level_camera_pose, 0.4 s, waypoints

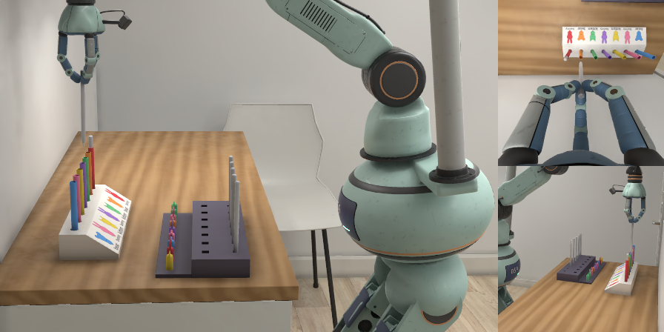R -345 247 1644, -1 100 0, -43 0 -90, 3, tips 0 -9 146, 9 5 147, -9 5 146. Base. Camera 558, 0 26 97, 100 -2 0
R414562661499600500457500410003t500500500i500500500m500500500 B500500500

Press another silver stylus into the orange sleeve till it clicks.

R415586661500600499457499410000t500511495i486490491m513494493
